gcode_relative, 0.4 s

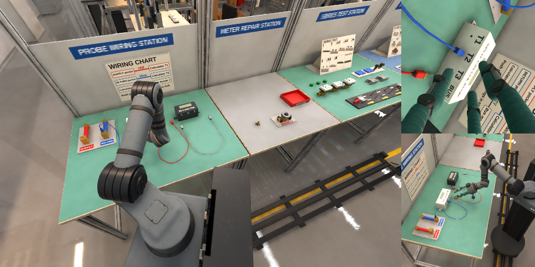R 384 -522 120, 61 -59 -52, 79 50 36, 48. Base. Camera -48 93 860, 10 -64 -76, -99 -15 0

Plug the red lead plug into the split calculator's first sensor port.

G91 G1 X-46.8 Y-36.6 Z-3.2 A14.3 B-13.9 C-13.2 S48.1
